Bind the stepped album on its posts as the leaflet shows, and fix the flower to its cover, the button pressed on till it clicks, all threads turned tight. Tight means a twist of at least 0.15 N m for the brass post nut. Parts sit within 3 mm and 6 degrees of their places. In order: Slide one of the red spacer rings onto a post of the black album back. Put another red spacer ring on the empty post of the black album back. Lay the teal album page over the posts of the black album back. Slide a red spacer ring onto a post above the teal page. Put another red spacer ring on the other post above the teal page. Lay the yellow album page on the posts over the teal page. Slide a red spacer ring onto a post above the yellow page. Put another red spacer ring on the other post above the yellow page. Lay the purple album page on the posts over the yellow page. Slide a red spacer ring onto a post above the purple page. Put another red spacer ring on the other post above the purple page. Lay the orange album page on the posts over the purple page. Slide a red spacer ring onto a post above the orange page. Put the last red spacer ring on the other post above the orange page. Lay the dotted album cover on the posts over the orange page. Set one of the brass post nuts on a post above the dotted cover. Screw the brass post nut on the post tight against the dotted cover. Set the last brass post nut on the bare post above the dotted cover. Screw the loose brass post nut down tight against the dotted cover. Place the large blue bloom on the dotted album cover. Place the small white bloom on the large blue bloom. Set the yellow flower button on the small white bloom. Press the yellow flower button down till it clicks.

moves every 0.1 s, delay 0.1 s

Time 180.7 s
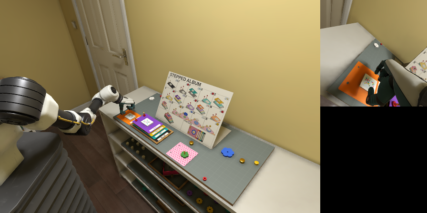C534 R432684502500600500569500572032t516515610i516580612m507544574r490540566l478539559e401626405

R501511500
R500510500
R500508499
R499506499
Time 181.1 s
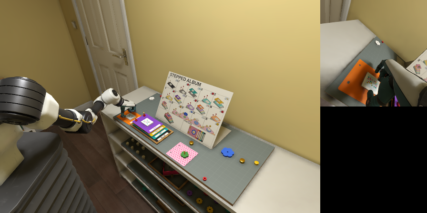C534 R432689502500600500570500572035t515512611i515581612m507544574r490540566l478539559e402625407

R499505499
R499504499
R499503499
R499502499
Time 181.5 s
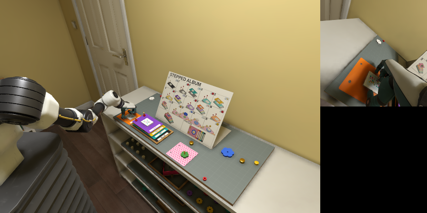C534 R433692502500600500570500572035t515512611i515581612m507544574r490540566l478539559e402624408

hold
R499499499
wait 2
R499501499t501505496i500495496
R499502499
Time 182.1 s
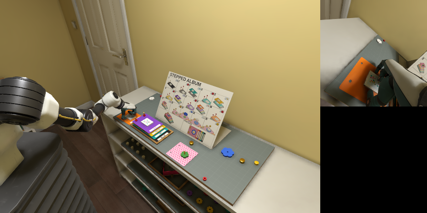C534 R432693502500600500570500572035t515513611i515581612m507544574r490540566l478539559e402624408

R499502499i501496497
Rt500500499i500500499
Rt500501500i500499500
Rt500504500i500497500m500500498r500500497l501500498
Rt501506500i501495500m500500497
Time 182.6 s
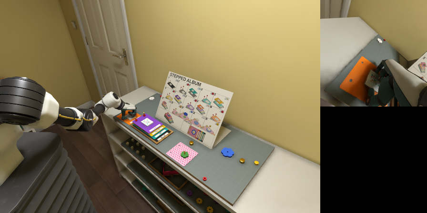C534 R432694502500600500570500572029t516516607i516577608m507544574r490540566l478539559e403624408

Ri501495499m500500497r500500497l501501497
Rt501508498i501493498m500500497r500500497
Rm500500497r500500497l501500498
Ri501493498m500500497r500500497l500500498
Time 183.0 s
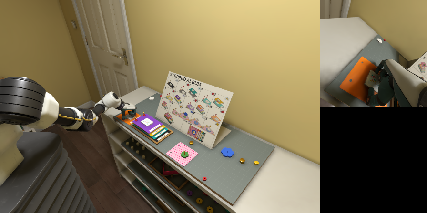C534 R432694502500600500570500572027t516518607i516576608m507544570r490540562l479540556e403624408

R499495500m500500497r500500497l500500498
R499488499
R499477499m500500497r500501497l500501498
R500466498
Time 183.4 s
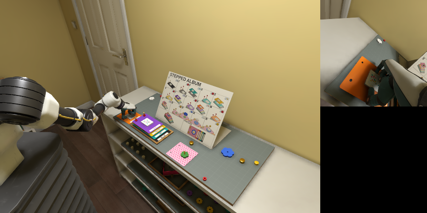C534 R432693502500600500570500572027t516518607i516576608m507544566r490540559l479540554e402624408

R504459495
R510457490500501500500m500501498r499501499l500501498
R520463481
R532471472499501500500
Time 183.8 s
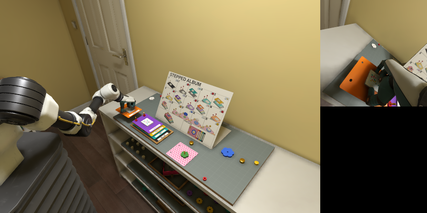C534 R434678501500600501570500571027t516518607i516576608m507544564r490541557l478541552e402628404

R540482465499502500500r500502499
R546488460
R544494460500501500500
R542498462500501500500
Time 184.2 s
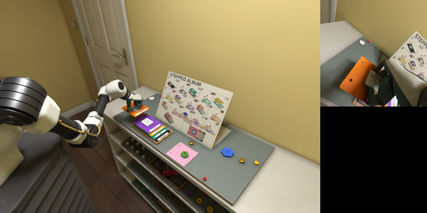C534 R450670487500600500572500570027t516518607i516576608m507545563r490543556l478542551e411635393

R536502468
R529506474500501500500
R519509482
R509512490
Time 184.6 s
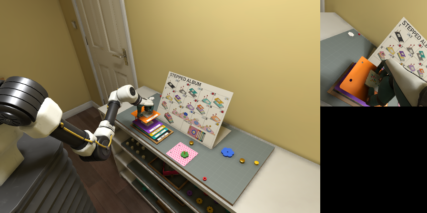C534 R466671471500600500572500569027t516518607i516576608m507545563r490543556l478542551e425640378

R503510496
hold
hold
R499498500
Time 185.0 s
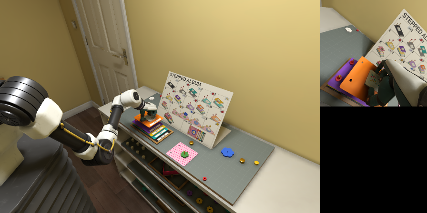C534 R468675470500600500572500569027t516518607i516576608m507545563r490543556l478542551e426640377

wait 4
R498498500
hold
hold
hold
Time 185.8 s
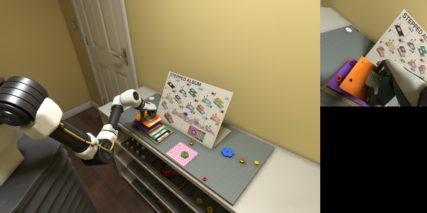C534 R467675470500600500573500569027t516518607i516576608m507545563r490543556l478542551e426640377

R496499502
R492501505
R490502508
R489502508
R490501507500501499500
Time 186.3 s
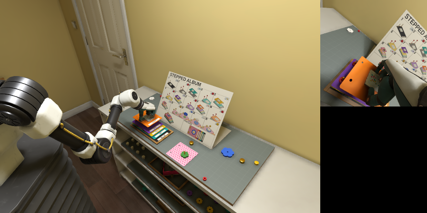C534 R465676473500600500573500569027t516518607i516576608m507545563r490543556l478542551e422640380

R492500505
R496499503
hold
R499498499
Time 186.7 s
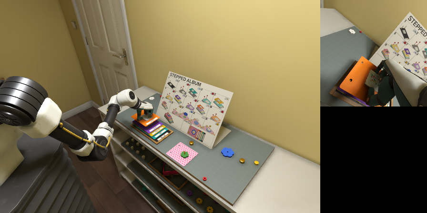C534 R462677475501600500573500568027t516518607i516576608m507545563r490543556l478542551e420640382

hold
hold
R499499499
R499502499
R499503499
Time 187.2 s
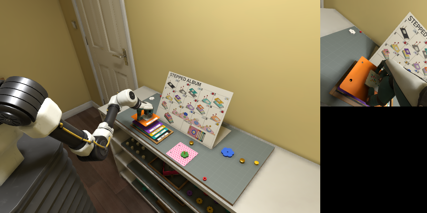C534 R462677475500600500573500568027t516518607i516576608m507545563r490543556l478542551e420640382

R499504499
R499503500
R499504499
R499503499
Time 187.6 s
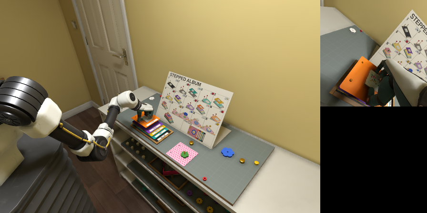C534 R462679475500600500573500568027t516518607i516576608m507545563r490543556l478542551e420640381

R499503499
R499503500
R499504500
R499503499
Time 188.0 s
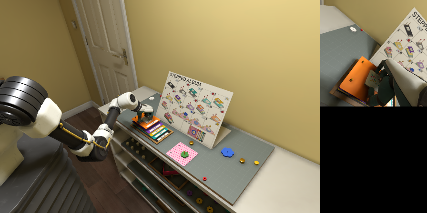C534 R462682475500600500573500568027t516518607i516576608m507545563r490543556l478542551e420640381

R499503499
R499503499
R499503499
R499502499
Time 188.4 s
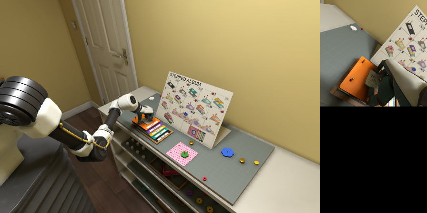C534 R462684475500600500573500568027t516518607i516576608m507545563r490543556l478542551e420640381

hold
hold
R499498499
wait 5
R499496500t500504499i500496499
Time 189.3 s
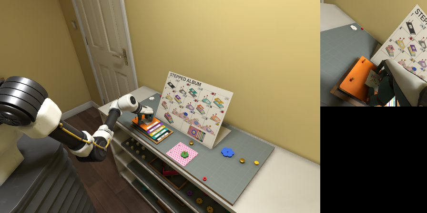C534 R462684475500600500573500568027t516518607i516576608m507545563r490543556l478542551e420640381

R499494500t500501500i500499500
Rt500498500i500502500
Rt499496502i499503502
Rt499495503i499504503
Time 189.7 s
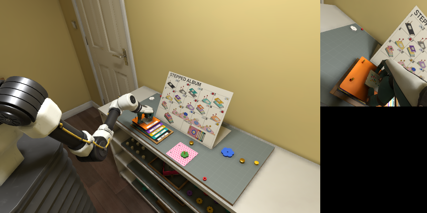C534 R462683475500600500573500568030t516517607i516578608m507545563r490543556l478542551e420640381

Rt499497503m500500501r500499501l500500501
Rm500499505r500498503l500499504
Rm500499506r500497504l501497504
Rm500500506r500499506l500499504
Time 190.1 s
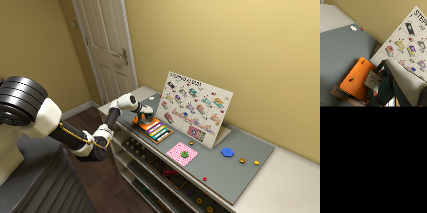C534 R462683475500600500573500568035t515513610i515581611m507544566r490542558l478541553e420640381

R500494499m499500506r500499504l500500502
R500487499l500500502
R501484496500501500500m500499503r500500502
R505485491500503500500r500500502l501500502
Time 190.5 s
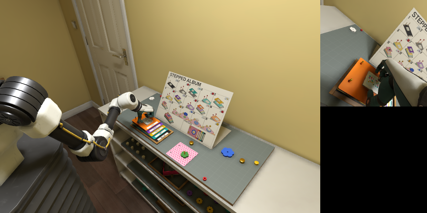C534 R463680475501600500573499568035t515513610i515581611m506544573r490540563l478540556e420640381

R512489481500509500500m500500501r500500502
R520494470500515500500r500500502l501500502
R527498461500521500500
R532500456500526500500
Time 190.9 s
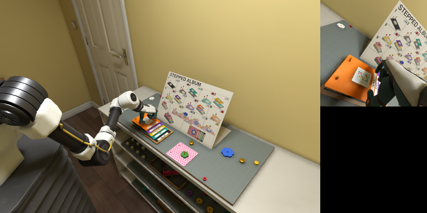C534 R469677465500600500583500556034t515513610i515581611m506544574r490540565l479540558e423641377

R533500456499530500500
R531501458499531500500l500500501
R529501460500531500500
R528502461500532500500
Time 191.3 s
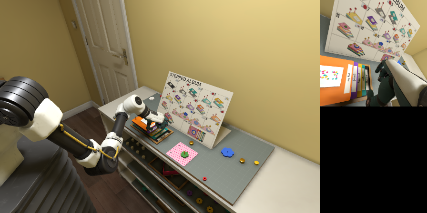C534 R482678447500600500599500517034t515513610i515581611m506544574r490540566l479539559e432641367

R527501463499532500500
R526502464499531500500
R525501465499531500500
R525501464499531500500
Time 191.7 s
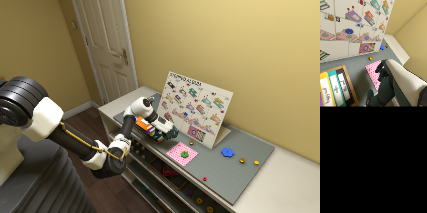C534 R493679431500600500596500472034t515513610i515581611m506544574r490540566l479539560e440639362

R526501465500531500500
R526502464500531500500
R526502463499531500500
R527501463499531500500
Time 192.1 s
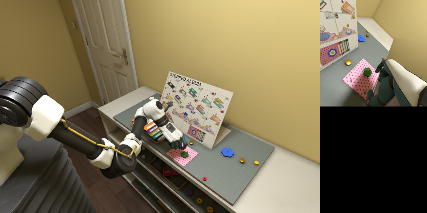C534 R504681414499600500570501429034t515513610i515581611m506544574r490540566l479539560e452632358

R528501462500531500500
R529501460500531500500
R530501458500531500500
R530501458500529500500
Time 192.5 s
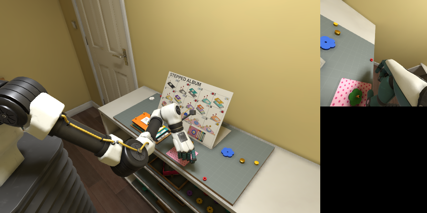C534 R516682397499600500532501405034t515513610i515581611m506544574r490540566l479539560e464623353

R529501459500525500500
R525501465500520500500
R519500472499515500500
R513499480499510500500
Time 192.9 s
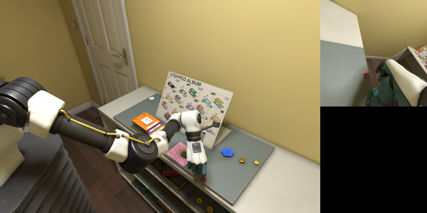C534 R526684383499600501504501400034t515513610i515581611m506544574r490540566l479539560e470616351

R507498489500505500500
R503498495
R499498498
hold
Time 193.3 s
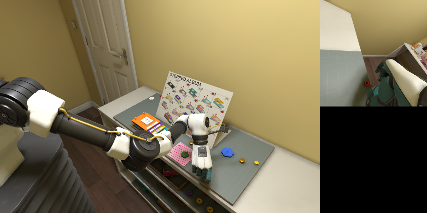C534 R529684378499600500497500400034t515513610i515581611m506544574r490540566l479539560e471614351

hold
R498500499t501505496i501494497
R498503500t502512496i502488497
R498507500500500499500i502489498
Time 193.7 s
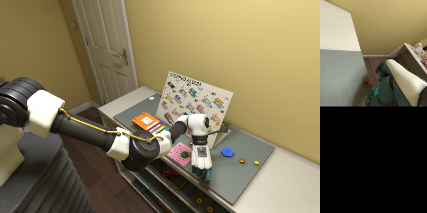C534 R529685378499600500497500400026t516518608i516575609m506544574r490540566l479539560e471614351

R499509500t501506499i501494499
R499511500t500500499i501496500
R498511500t500499500
R497510500i500498500
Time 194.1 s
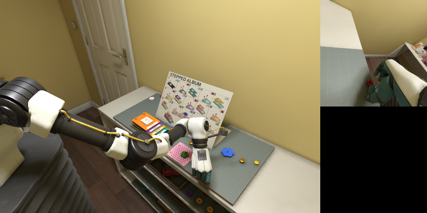C534 R529689378500600500497500400017t517524606i517568608m506544574r490540566l479539560e469617354

R498508500t501503500
R498506500t500501500i500498499
R498505499t500506498i501493497m500500498r500500498l500500498
R499503499t500502499i501497499m500499500r499500500l500499500
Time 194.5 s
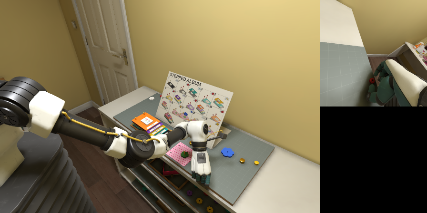C534 R529693378500600500498500400015t517525606i518566608m506544574r490540566l479539560e467619358

R499502500t501507498i501495498m500500498r500500498l500500498
R498501500t500500501i499504501m500500502r500500501l500500501
R498500500
R498499499i499504502m500500502
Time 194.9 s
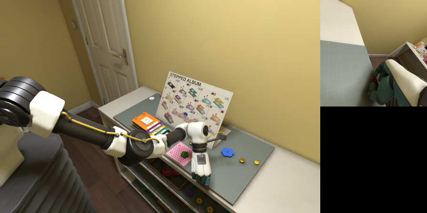C534 R529695379500600500498500400009t518529605i518564607m506543573r490540565l478539559e466620360

hold
Ri500502501l501500500
Rt500499500
hold
Rt500504500i500496501
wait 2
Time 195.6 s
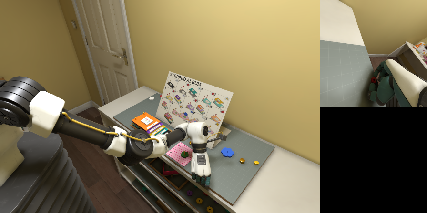C534 R529695378500600500497500400008t517531606i518563607m506543574r490540566l479539560e466620360

Rt500503500i500495500
hold
Rt500498500i500495500
Rt500498500i500499500
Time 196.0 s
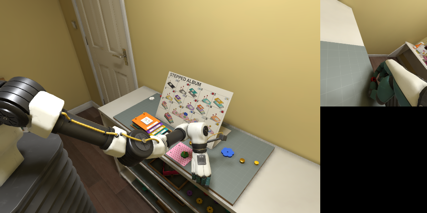C534 R529695378500600500497500400005t517532606i518561608m506543574r490540566l479539560e466620360

Rt500501499i500498499m500500498r500500499l500500499
Rt501504499i501497499m500500497r500500497l500500497
Rm500500497
Rm500500497r500500497l501500497
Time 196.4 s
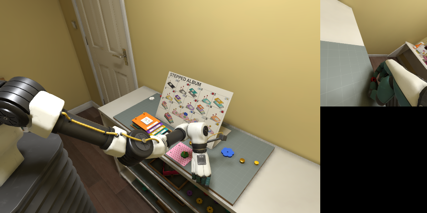C534 R529695378500600500497500400003t518533606i519560607m506543572r490540563l479539557e466620360

Rt500502499i500497499m500500497r500500497l501501498
Ri500496499m500500497l501501498
Rm500500497r500501497l500500498
Rm500500497l500500498
